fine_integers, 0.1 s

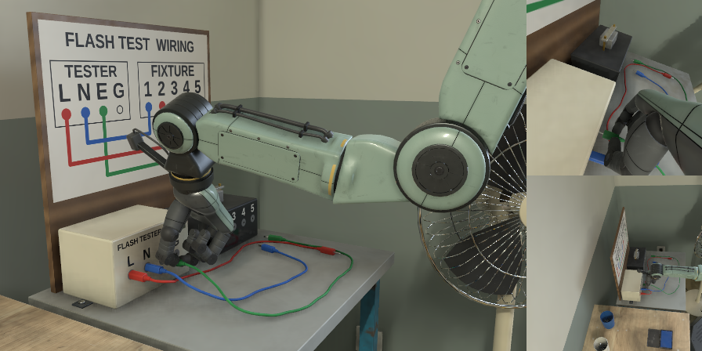R 484 366 918, 4 40 -92, 53 -79 -32, 0, tips 22 43 128, 24 68 131, 8 54 76, -14 52 67. Base. Camera -323 498 1234, 93 -32 -20, -33 -94 0
48383,36648,91803,-26458,-7457,-2076,0,2160,4308,12799,2447,6774,13067,845,5372,7617,-1365,5164,6732,0,0,0

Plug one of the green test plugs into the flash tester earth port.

48601,36792,91843,-26450,-7451,-2095,0,2383,5284,12375,2648,5737,12506,846,5375,7610,-1362,5109,6760,0,0,0
